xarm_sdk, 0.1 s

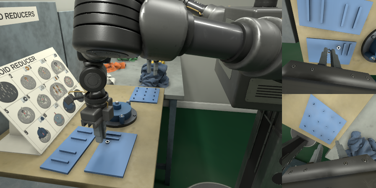R 430 -270 967, 0 0 -100, 73 -68 0, 42. L 523 246 915, 0 0 -100, -14 -99 0, 12. Base. Camera 300 713 1306, 17 -89 -43, -98 -19 0
right.set_servo_cartesian([430.3, -270.3, 966.9, -179.9, 0.1, 47.0])
right.set_gripper_position(321)
left.set_servo_cartesian([523.2, 246.4, 914.9, -180.0, 0.1, -8.0])
left.set_gripper_position(93)
base.move(0.0, 0.0, 0.0)

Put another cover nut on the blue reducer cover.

right.set_servo_cartesian([430.3, -270.2, 967.0, -179.9, 0.1, 47.1])
right.set_gripper_position(325)
left.set_servo_cartesian([521.2, 225.4, 921.7, -180.0, 0.1, 16.5])
left.set_gripper_position(0)
